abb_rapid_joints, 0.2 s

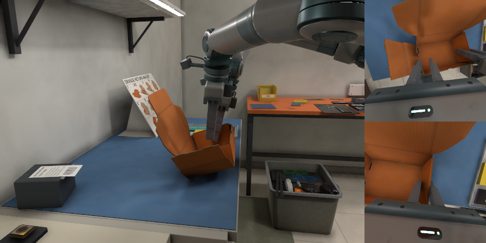R joints 110 21 -124 104 -90 58 -99, 634 -89 68, 20 0 -98, 0 -100 0, 26. L joints 105 38 -105 103 -78 65 -117, 633 129 148, 11 -26 -96, 0 -97 26, 26. Torso joints 646. Base. Camera 562 947 374, 18 -96 -23, -98 -18 -2
T_ROB_R: MoveAbsJ [109.9,20.7,-124.1,103.6,-89.9,57.9,-99.3], vmax, fine, tool0;
T_ROB_R: g_MoveTo 26.1;
T_ROB_L: MoveAbsJ [104.9,37.8,-105.3,102.7,-78.5,65.4,-117.3], vmax, fine, tool0;
T_ROB_L: g_MoveTo 26.0;
Set_torso [646.2];
Set_base [0.0,0.0,0.0];

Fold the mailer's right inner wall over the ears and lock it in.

T_ROB_R: MoveAbsJ [110.0,21.0,-124.1,104.0,-90.0,57.9,-99.2], vmax, fine, tool0;
T_ROB_R: g_MoveTo 25.7;
Set_base [-0.1,0.0,0.0];
